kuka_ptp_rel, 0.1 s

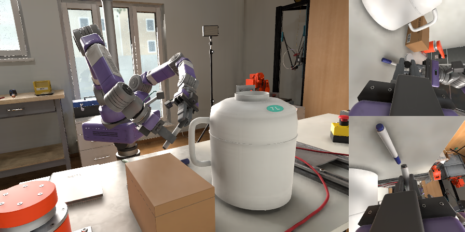R joints 51 24 6 98 38 52 60, 437 -413 886, 50 50 -71, -71 70 0, 16. L joints -19 72 38 72 -20 13 15, 477 -369 938, 16 -85 -49, -50 -50 71, 17. Torso joints 137. Camera 711 -1111 1134, -33 92 -22, 94 33 -5

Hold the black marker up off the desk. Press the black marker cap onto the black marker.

R: GRIP(7.0)
L: PTP_REL {A1 0.26, A2 -0.20, A3 0.27, A4 -0.24, A5 0.05, A6 0.56, A7 -0.18}
L: GRIP(7.3)
